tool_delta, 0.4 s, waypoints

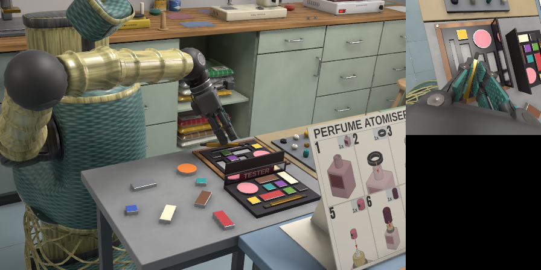R 95 575 1252, 49 87 -8, 1 -9 -100, 11. Camera 641, 2 42 91, 100 -5 0

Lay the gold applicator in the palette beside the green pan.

R516469511517504468498
